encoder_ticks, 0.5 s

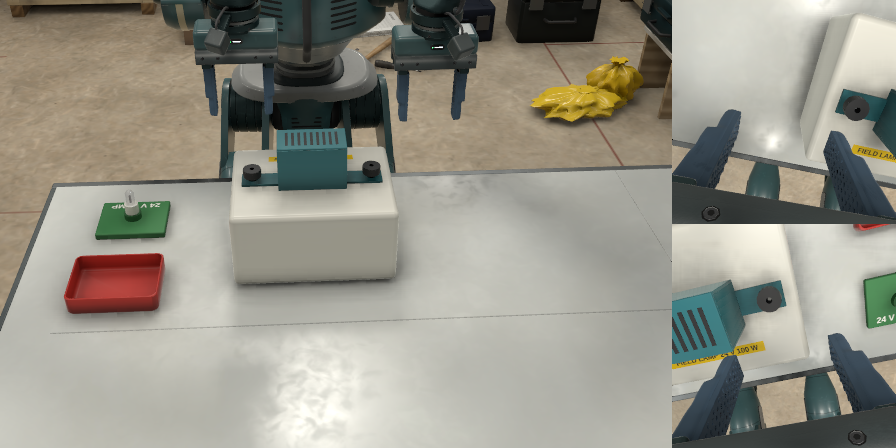R joints 118 30 -97 95 -65 95 -115, 442 -103 239, 0 0 -100, 0 -100 0, 66. L joints 129 34 -116 94 121 -87 52, 462 164 233, 0 0 -100, 0 -100 0, 65. Torso joints 254. Base. Camera 1488 -36 790, -81 5 -59, 6 100 0
3388,2385,941,3126,1305,3127,735,66,3519,2436,727,3121,3426,1063,2638,65,254,0,0,2048

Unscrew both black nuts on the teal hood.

3354,2357,924,3078,1271,3102,708,33,3468,2305,754,3054,3438,1105,2693,33,254,0,0,2048
